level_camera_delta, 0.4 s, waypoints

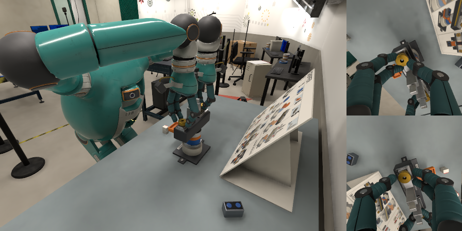R 24 263 435, 0 100 0, -60 0 80, 31, tips 0 -24 145, 12 24 147, -12 24 147. L 97 267 536, 0 100 0, 40 0 -92, 9, tips 0 13 143, 12 -21 146, -12 -8 144. Base. Camera 433, -1 50 87, 100 2 0

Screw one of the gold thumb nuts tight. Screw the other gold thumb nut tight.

R501500500500500500499t500500500i500500500m500500500 L505501501500524499491t500474485i500533484m500509496 B500500500
